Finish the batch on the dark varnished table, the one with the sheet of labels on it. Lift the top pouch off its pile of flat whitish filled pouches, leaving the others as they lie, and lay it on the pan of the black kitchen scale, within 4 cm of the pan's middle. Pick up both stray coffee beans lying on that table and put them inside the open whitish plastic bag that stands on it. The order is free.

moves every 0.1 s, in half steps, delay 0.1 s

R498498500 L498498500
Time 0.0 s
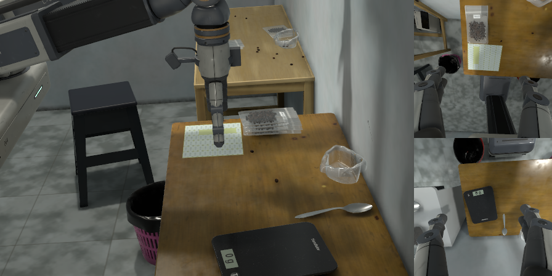C526 R498617504501600499500501600126t500425646i512574647m488574647e475562512 L500613644500600500501500400126t500575645i512426647m488426647e476559641

R498502500 L498502500
R498512500e500516500 L498512500e500516500
R498526500e500530500 L498526500e500528500
R498540500e498542500 L498540500e498542500
R498548500e498550500 L498548500e498550500
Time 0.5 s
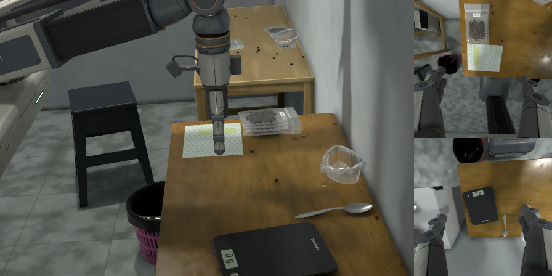C526 R498623504501600499500501600126t500425646i512574647m488574647e475568512 L500619644500600500501500400126t500575645i512426647m488426647e476565641

R498550502e498552500 L498552500e498552500
R498544502e498548502 L498546500e500548500
R498542500e500544500 L498542500e500544500
R498536500e500538500 L498534500e500536500
R498528500e500532500 L498528500e500530500
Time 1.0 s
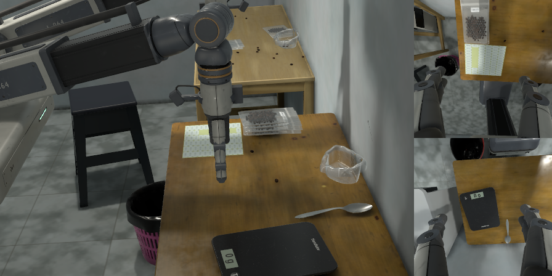C526 R498637504500600500500500600126t500425646i512574647m488574647e475581512 L500633643500600500501500400126t500575645i512426647m488426647e476578641

R498528500e500532500 L498528502e500532500
R498534500e500538500 L498534502e500538500
R498534500e500538500 L498536500e500538500
R498526500e500530500 L498526500e500530500
L498510500
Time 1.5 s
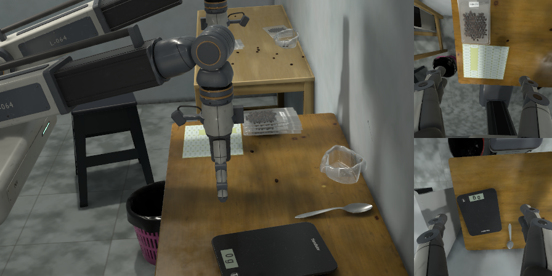C526 R498645504501600499500501600126t500425646i512574647m488574647e475591512 L500642644500600500501500400126t500575645i512426647m488426647e476587641

hold
hold
hold
hold
hold
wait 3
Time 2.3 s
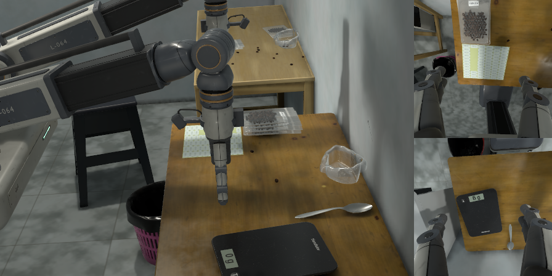C526 R498645504501600499500501600126t500425646i512574647m488574647e475591512 L500641644500600500501500400126t500575645i512426647m488426647e476588641

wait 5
R503504514500506500500t500502500i500498500m500498500
R511510529500514500500t500511500i500489500m500489500
R518514543500524500500t500512500i500488500m500488500
R521518553500530498500t500510499i500490499m500490499
R525522559500532498500t500507499i500490499m500490499
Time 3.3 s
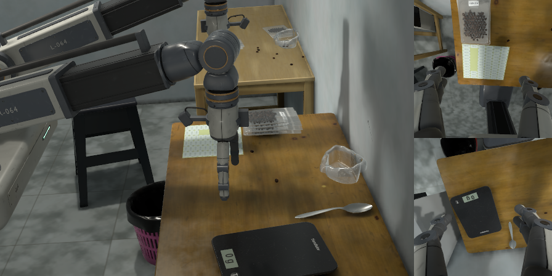C526 R502649513501600499516500599106t500437646i512561647m488561647e478594519 L500641644500600500501500400126t500575645i512426647m488426647e476588641

R525522563500532500500t500506500i500489500m500489500
R527522565500534500500t500506500i500488500m500488500
R527522565502534498500t500506500i500488498m500488498
R527522563502534498500t500508500i500488493m500488493
R525522563500534500500t500508500i500487487m500487487
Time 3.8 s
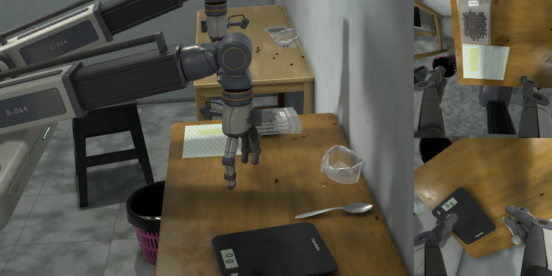C526 R510656530501600500546500589078t500447646i512542644m488542644e485599533 L500641644500600500501500400126t500575645i512426647m488426647e476588641

R527522563500534500500t500509499i500488487m500488487
R527522563502534498500t500509495i500489491m500489491
R527522563502534498500t500509491i500490496m500490496
R525522563500534498500t500510488i500491499m500491499
R525524563500534500500t500511489i500495500m500495500
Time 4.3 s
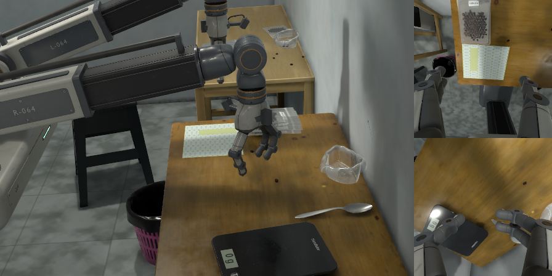C526 R518663550501600500574499567042t500465635i512523631m488523631e492605548 L500641644500600500501500400126t500575645i512426647m488426647e476588641

R527522563500534500500t500509493i500495500m500495500
R527522563500534498500t500507497i500496500m500496500
R525522563502534498500t500506499
R525522563502534498500t500505500
R527526563500534498500
